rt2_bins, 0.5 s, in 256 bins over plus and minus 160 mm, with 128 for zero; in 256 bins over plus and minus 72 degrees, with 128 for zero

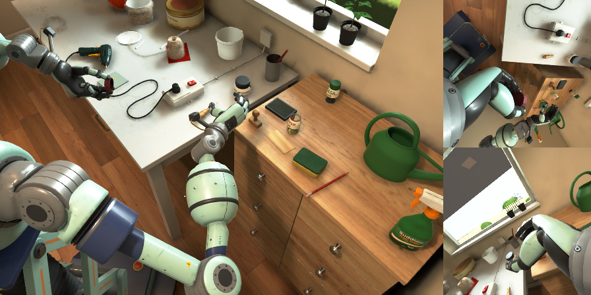R 519 -476 1015, 88 34 -33, 41 -90 15, 62, tips 15 8 124, 21 86 126, 4 85 126, -12 86 122. L 472 -148 1098, 0 -100 -9, -1 -9 100, 30, tips 16 -24 124, 24 -69 125, 6 -69 126, -10 -43 55. Camera -203 -570 1708, 61 9 -78, 12 -99 -3

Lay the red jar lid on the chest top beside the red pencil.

0 116 195 146 129 134 164 88 128 128 128 128 128 128 128 128 128 128 128 128 128 128 128 128 128 128 217 127 128 128 128 128 128 128 128 128 128 128 128
